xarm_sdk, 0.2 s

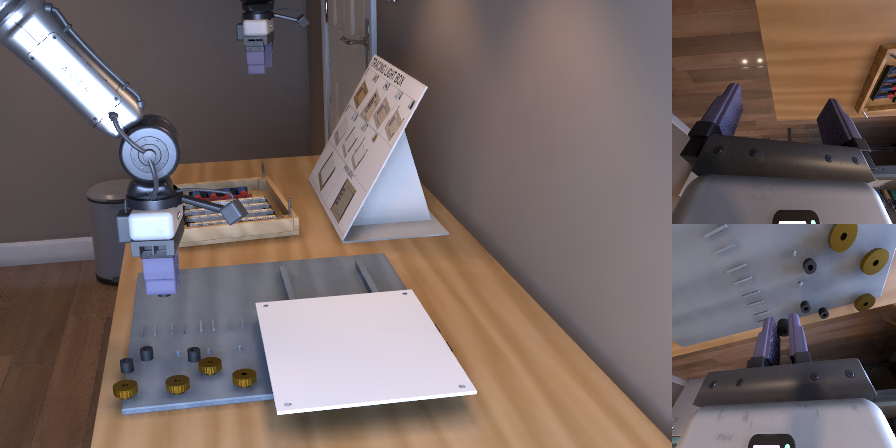R 263 -579 99, 0 -1 -100, 13 -99 1, 14. L 223 404 230, 0 0 -100, 0 -100 0, 94. Base. Camera 595 -1625 521, -10 95 -31, 100 9 -3
right.set_servo_cartesian([262.7, -578.7, 99.1, 179.5, 0.0, 7.6])
right.set_gripper_position(130)
left.set_servo_cartesian([223.1, 404.2, 229.5, -179.9, 0.0, 0.3])
left.set_gripper_position(850)
base.move(0.0, 0.0, 0.0)

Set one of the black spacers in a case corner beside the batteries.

right.set_servo_cartesian([247.1, -521.0, 100.0, 179.9, 0.0, 7.6])
right.set_gripper_position(0)
left.set_servo_cartesian([222.8, 405.5, 230.0, -179.8, 0.1, 0.3])
base.move(0.0, 0.1, 0.0)
